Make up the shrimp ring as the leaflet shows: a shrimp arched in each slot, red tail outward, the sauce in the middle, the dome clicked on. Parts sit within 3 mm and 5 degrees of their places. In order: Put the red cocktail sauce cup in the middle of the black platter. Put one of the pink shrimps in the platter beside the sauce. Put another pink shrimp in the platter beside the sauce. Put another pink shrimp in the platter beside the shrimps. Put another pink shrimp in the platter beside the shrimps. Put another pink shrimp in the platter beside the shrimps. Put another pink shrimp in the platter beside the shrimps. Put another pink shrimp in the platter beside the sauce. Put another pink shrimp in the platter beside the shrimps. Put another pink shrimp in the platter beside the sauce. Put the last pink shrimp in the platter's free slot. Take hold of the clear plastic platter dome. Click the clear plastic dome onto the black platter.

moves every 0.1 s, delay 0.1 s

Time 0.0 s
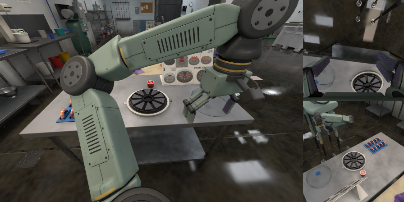C539 R543562309500600500402500478120e459535314

hold
B505500497
B518501489
B534502478
B546502470
B552502466
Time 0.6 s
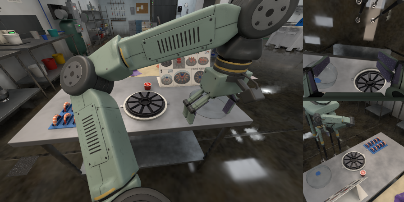C539 R543562309500600500402500478120e458535311

B548502469
B539501475
B524501484
hold
hold
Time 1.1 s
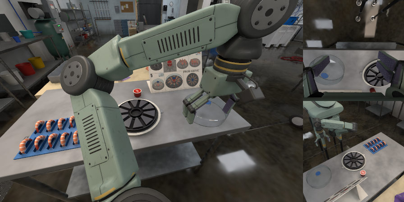C539 R543562308500600499402500478120e459535312

hold
hold
hold
hold
R492503511
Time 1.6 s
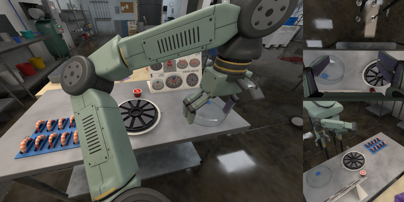C539 R543562309500600500402500478120e459535314

R483508525500500500494
R476511535
R473512539500500500492e479520499
R471513543e476509489
R470513544501500501496e477507488
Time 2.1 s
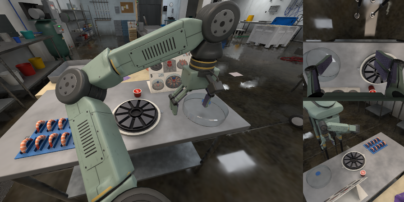C539 R532567324500600499402500478111e452543314

R470513544e481504488
R470513544501500500495e484502488
R470513544e487505492
R470512543501500500496e491508497
R470513544e494500495
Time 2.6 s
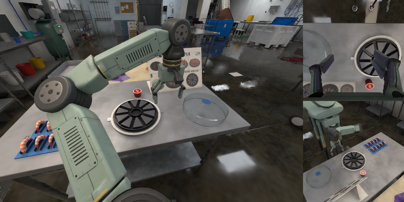C539 R516574348500600499402500479102e442546309

R470513543501500501496e496499496
R470513544e499504501
R470513545501500500496
R471513544
R470513544501499500496
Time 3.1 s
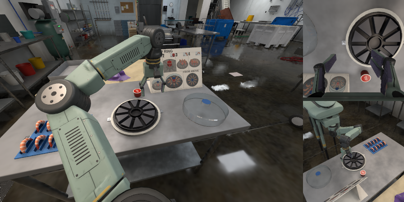C539 R500581371501600499402500479093e440549309

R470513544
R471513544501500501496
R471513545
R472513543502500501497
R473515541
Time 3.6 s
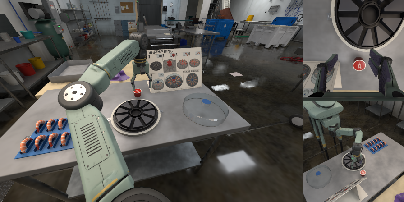C539 R483588394501600499402500478085e446554316

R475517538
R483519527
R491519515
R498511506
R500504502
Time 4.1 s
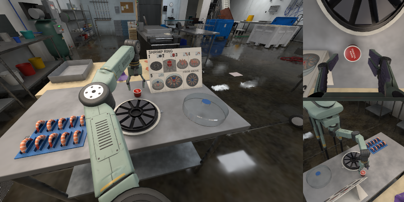C539 R474598408500600500402500478083e455559323

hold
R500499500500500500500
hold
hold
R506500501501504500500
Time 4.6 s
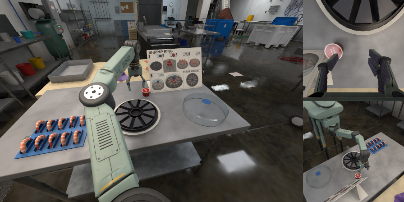C539 R474598408500600500402500478083e455559323

R512500502501509500500
R518500503501513500500
R521500504501514500500
R522500504502515500500
R520500503502514500500
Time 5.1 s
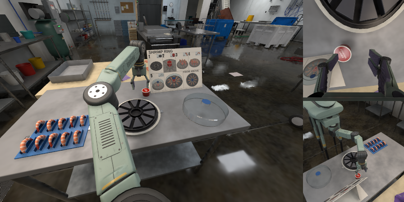C539 R482598410500600502400500498083e457559324

R516499502501511500500
R511499502500507500500
R506500501500504500500
hold
hold
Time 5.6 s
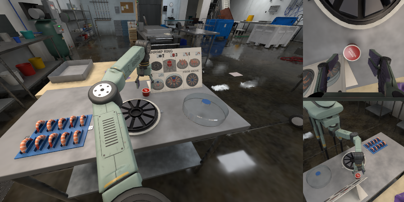C539 R488598411500600503401500513083e460559326

hold
R502507501500500500493
R504514502500500500487
R504518502
R501517501500500500488
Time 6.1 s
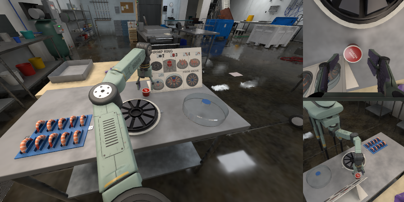C539 R489601411500600503401500513077e460561326

R499513500
R500507500501500500483
R500503500
R500502500
hold
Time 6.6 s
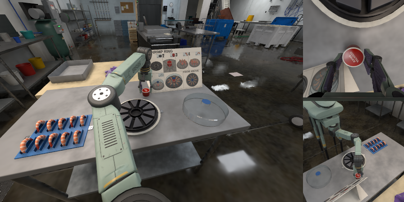C539 R489606411500600504401500513057e458563326

hold
R500487500
R500471499499500500494
R499459491
R496460480
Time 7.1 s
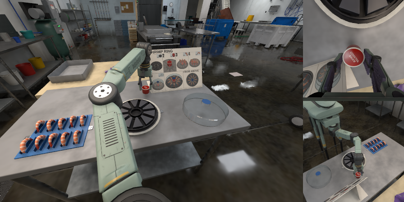C539 R489598411500600503401500513056e460560326

R491474466
R487491454
R486501447
R486502445499500499500
R486503445
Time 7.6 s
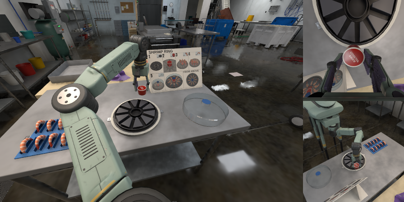C539 R484589389500600505401499513056e443555314

R487503447e465497462
R487504449e470490459
R488506453e474495462
R492512467e482504475
R496517483
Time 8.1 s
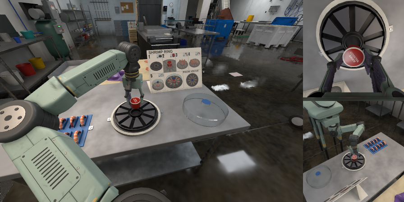C539 R477592363500600505401499513056e424553293

R499513494
hold
hold
hold
R501502499
R502504497
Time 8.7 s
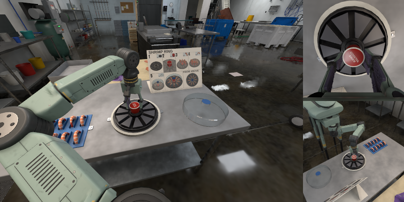C539 R477596360500600504401500513056e421556289

R502509498
R501512499
R500513500
R500512500500500500514
R500508500
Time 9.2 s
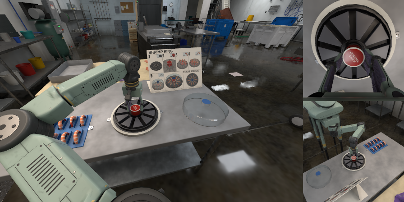C539 R477601359500600504401500513056e420558289

R500504500
hold
hold
hold
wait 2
R500485500
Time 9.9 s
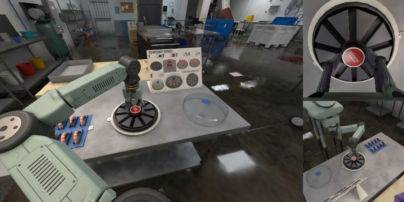C539 R477603359500600504401500513070e420559289

R496471499500499500494
R481469496500497500500
R465478494499495500487
R452488492499494500500
R447496490499493500491
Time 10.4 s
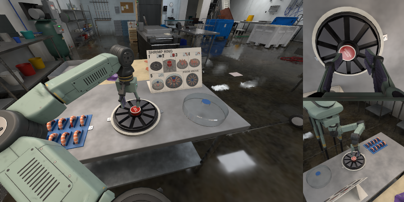C539 R470592358500600503400500509059e419555284

R445501489499492500500
R446501490499492500489
R445501490499492501500e492499474
R445501490499492501489e496487472
R446501490499492500500e498487476
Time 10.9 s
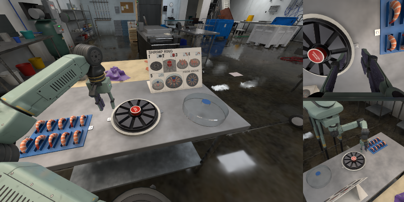C539 R441591352500600502400500495043e413557269

R445501489499492500490
R448503490499493501500
R453506492499493501495
R468512494
R484517497500498501500
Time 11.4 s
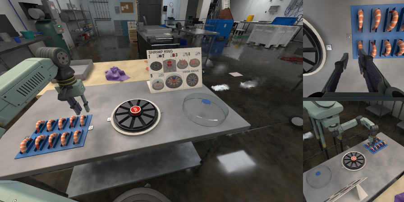C539 R412593347501600500402501481027e411555260

R496513500
hold
hold
hold
R500500500
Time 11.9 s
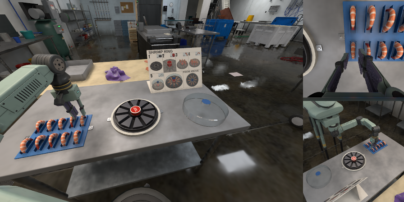C539 R408598346500600500402500479028e410558258

R500501500500500500497
R501509499
R501516498500500500495
R501516499
R500512500500500500485
R500507500
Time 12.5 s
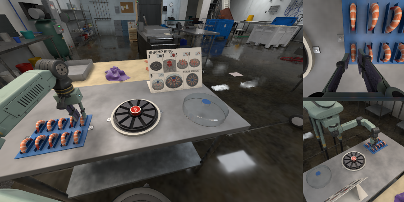C539 R409603345500600500402500479022e409560257

R500503500
hold
hold
R500486500
R501470500500499500500
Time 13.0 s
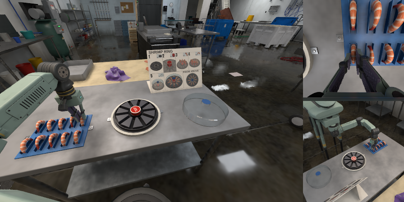C539 R409605346500600500402500479013e409561257

R503457500500497500500
R506455501500494500500
R512470503500489500500
R519488504500484500500
R522499504500481499500
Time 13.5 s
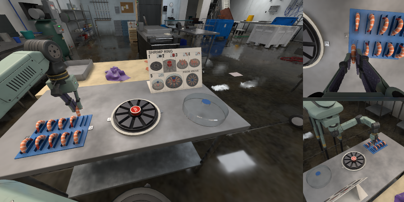C539 R411586346500600500405500470012e412552260

R521501504500481499500
R521501504500482500500
R521500504500481500500
R521500503500481500500
R521500504500481499500e505489503
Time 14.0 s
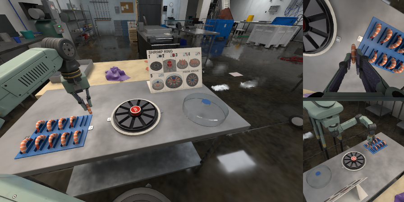C539 R423586348499600500421500439012e414548261

R521500504500481499500
R521500504500481500500
R521500504500482500500
R521500504500481500500
R521500504501481500500e501503508
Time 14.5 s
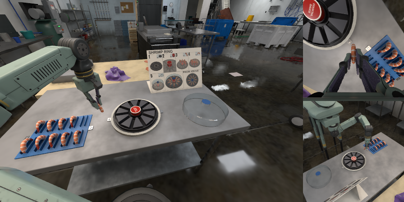C539 R434586350500600500447500415012e417543264

R522501503500481500500e499507509
R521501504500481499500
R521500504500482499500
R521500504500482500500e502502510
R521500504500481500500e501505512
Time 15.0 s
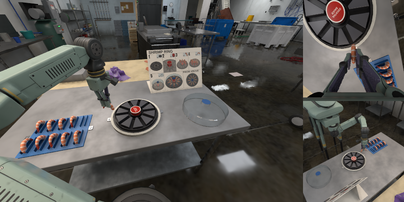C539 R446586352500600500480500402012e418542268

R521501504500481499500
R521502504500481499500
R519509503500483500500e502503509
R516518503500485500500e497515511
R510523502500491500500e495517507
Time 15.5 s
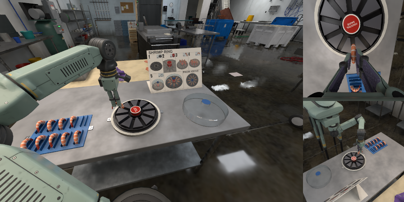C539 R457588355500600500514500401012e420543274

R504522501
R500514500
hold
hold
hold
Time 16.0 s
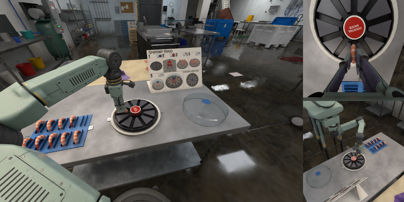C539 R459596355500600500522500403012e418548276

R500507500
R500514500500501500500
R500517500
R500514500500500500512
R500508500
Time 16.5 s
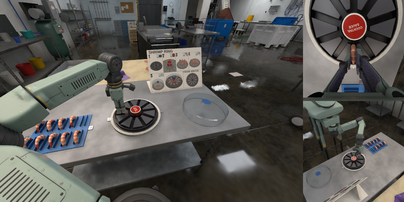C539 R459601355500600500521500402012e417550276

R500504500
hold
hold
hold
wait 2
R500485500
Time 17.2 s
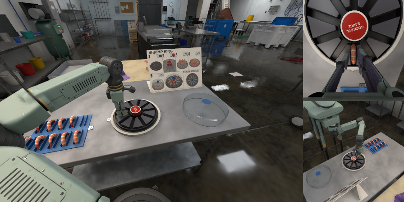C539 R459603355500600500522500402024e417551276

R499471499500499500500
R493469495500493500500
R486478490500487500500
R482488487500483500500
R481497486500482500500
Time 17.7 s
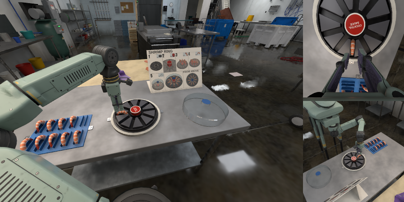C539 R456592353500600500531500405024e418545272

R481500486500481500500
R481500486500481500500
R481500486500481500500e496500481
R481501486500481500500e492510484
R481501486500481500500e493510484
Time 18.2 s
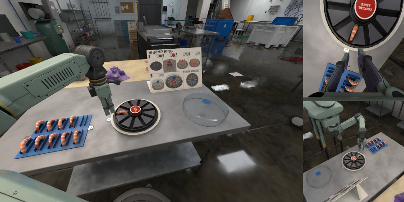C539 R446591345500600500562500422024e416544261

R481501486499481500503
R481501486499481500500
R481500486500481500500
R481500486500482500500
R480500485500481500500
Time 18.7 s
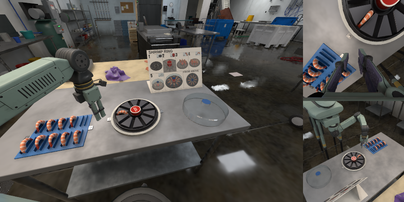C539 R436591338500600500586500448027e414545251

R481501486500481500500
R481501486500481500500e498505484
R481500486500482500500e495512487
R480500485499481500500e497508486
R481501486499481500500
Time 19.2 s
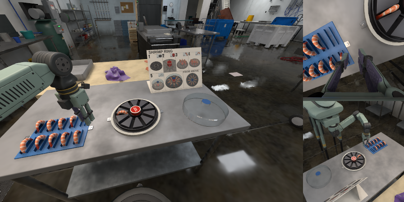C539 R426592330500600501598500481027e413547241

R482501486500481501500
R481502486500481501500
R482504487500483500500
R488512492500488500500
R494518496500494500500
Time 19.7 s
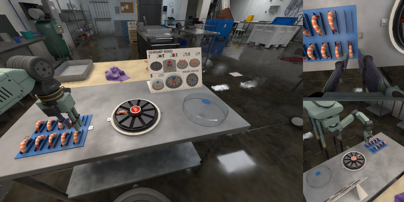C539 R415593322500600500599500516027e414547233

R499513498
hold
R500500500
hold
R500501500500500500497
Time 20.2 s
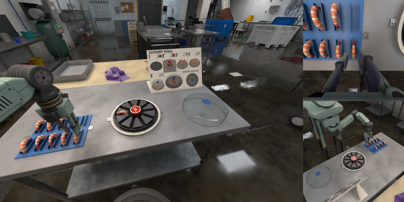C539 R414598321500600500598500522027e413549231

R500509500
R500516500500500500496
R500516501
R500511500500500500485
R500506500
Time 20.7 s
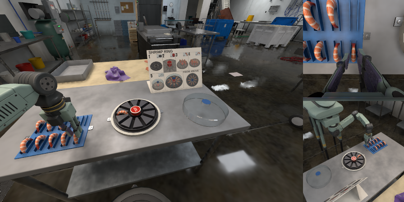C539 R414603321500600500598500522021e413551231

R500503500
R500502500
hold
hold
R500488500
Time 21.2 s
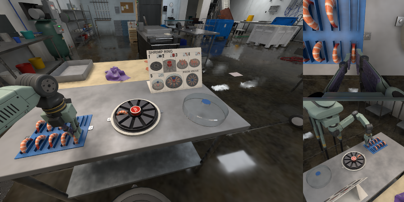C539 R414604321500600500598500522012e412552231

R500472501
R503459503500498500500
R508456507500496500500e503487513
R517469516500490500500e499495523
R526486525499485500500e499495530
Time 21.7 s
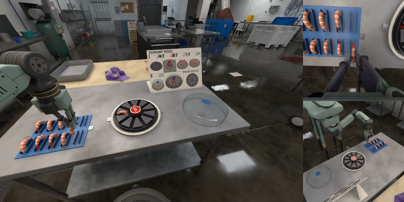C539 R416587323500600501597500526012e414546234

R532497531499482500500e498500536
R532500531500482500500e499501535
R532501530501482500500e503496532
R531501530501482500500
R531500530501482500500
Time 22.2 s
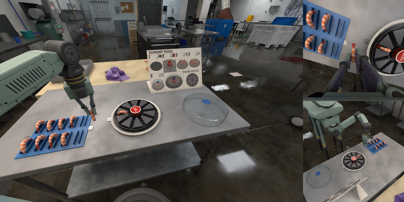C539 R433586339500600500583500556012e414544251

R532500531501482500500e506501537
R531501529500482500500e506505537
R531501530500482499500
R532500530501482500500e512499535
R531502529501482500500e511506536
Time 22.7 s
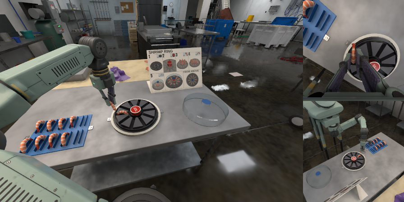C539 R449586356500600499559500580012e419542271

R527511527501484500500e510508532
R521519521500487500500
R513523512
R505522504501498500500
R500513500
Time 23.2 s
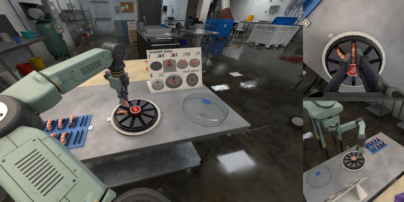C539 R461594367500600499540501592012e424545286

hold
hold
hold
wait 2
R500507499
R500515499500499500500
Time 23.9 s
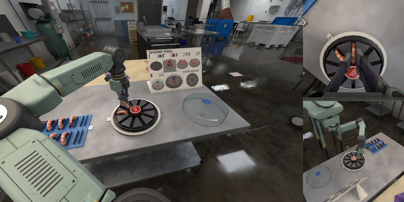C539 R461596366500600500540500592012e423547285

R499517499
R499514500500500499512
R500509500
R500504500500500500500
R500501500
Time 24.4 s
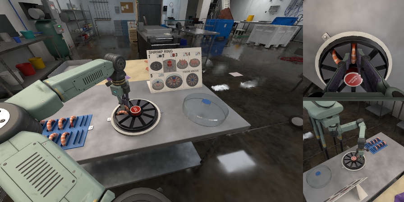C539 R460603366500600500540500592022e421550285

hold
hold
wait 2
R500485500
R498472498500501500500
R488470490500506500500
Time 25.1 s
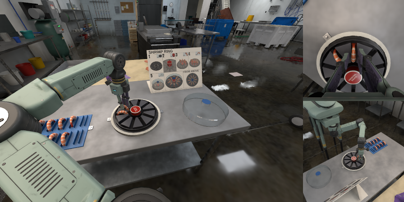C539 R460599366500600500540500592024e422549285

R475476480500511500500
R465487472500516500500
R461496469500518500500
R460501469499518500500
R459501468499518500500
